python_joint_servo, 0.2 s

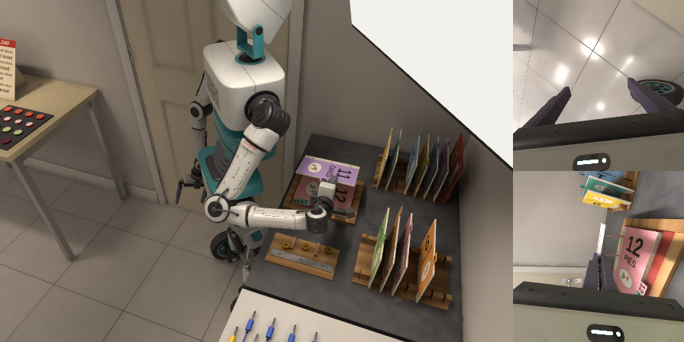R joints -43 12 54 123 -64 86 11, 256 -307 957, 63 74 -24, -15 -18 -97, 4. L joints -24 20 -50 31 37 -16 -73, -181 328 393, -34 0 -94, 94 3 -34, 128. Torso joints 387. Base. Camera -300 -1128 1860, 24 71 -67, 94 -34 -2
right.servo_j([-0.747, 0.205, 0.950, 2.154, -1.118, 1.508, 0.188])
right.gripper.move(0.004)
left.servo_j([-0.414, 0.348, -0.870, 0.535, 0.651, -0.279, -1.268])
left.gripper.move(0.128)
torso.move(0.387)
base.move(0.000, 0.000, 0.000)

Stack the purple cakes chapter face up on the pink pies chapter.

right.servo_j([-0.747, 0.208, 0.950, 2.151, -1.118, 1.510, 0.186])
right.gripper.move(0.000)
left.servo_j([-0.414, 0.349, -0.871, 0.534, 0.653, -0.279, -1.270])
